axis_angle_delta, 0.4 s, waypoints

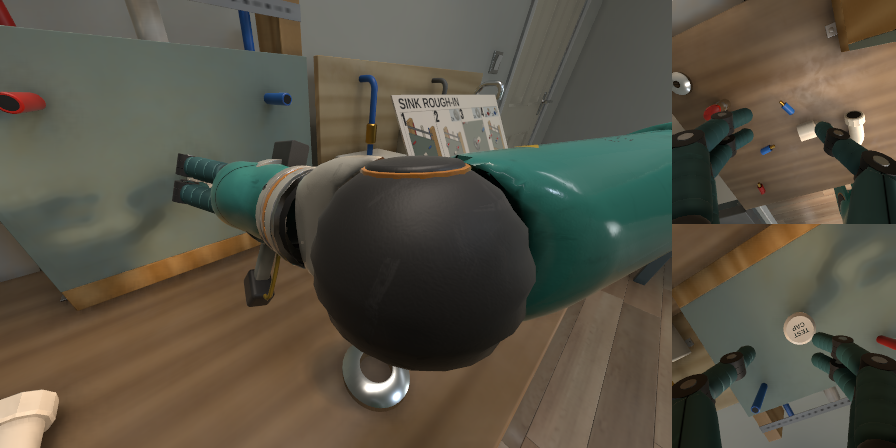R 466 28 173, 90 39 -17, -30 87 39, 57, tips 0 -38 146, 12 36 147, -12 36 147. L 401 404 203, 1 0 -100, 0 -100 0, 63, tips 0 40 146, 12 -39 147, -12 -39 147. Base. Head -14 30. Camera 196 -22 266, 84 -21 -50, -24 -97 0

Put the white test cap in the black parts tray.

right position: 0.2 2.9 -0.7; rotation: 0.38 -0.92 0.00 10.1; gripper: 5.7; thumb: 0.0 0.0 0.0; index: 0.0 0.0 -0.1; middle: 0.0 0.0 -0.1
left position: 0.0 0.0 0.0; gripper: 6.3; thumb: 0.0 0.1 0.0; index: 0.0 0.0 0.0; middle: 0.0 0.0 0.0
base: 0.0 0.0 0.0
